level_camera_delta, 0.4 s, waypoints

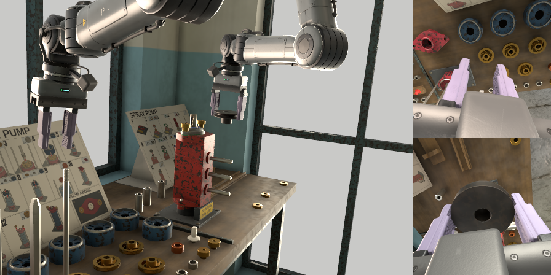R 75 155 1246, -2 100 2, 86 3 -51, 79. L -291 176 783, -9 100 -1, 76 7 64, 36. Base. Camera 452, 1 18 98, 100 -7 0

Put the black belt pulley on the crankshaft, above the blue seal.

R440444428499483499490 L500500500 B500500500
